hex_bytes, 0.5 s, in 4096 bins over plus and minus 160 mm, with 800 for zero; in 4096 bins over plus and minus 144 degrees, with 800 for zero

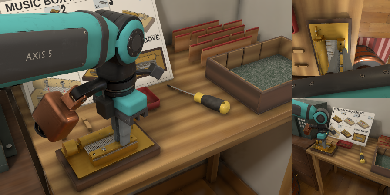R -58 455 522, 0 100 0, 70 0 -71, 8. Camera 524, -1 56 83, 100 2 0

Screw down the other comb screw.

8028068047FB7FFB51FFF
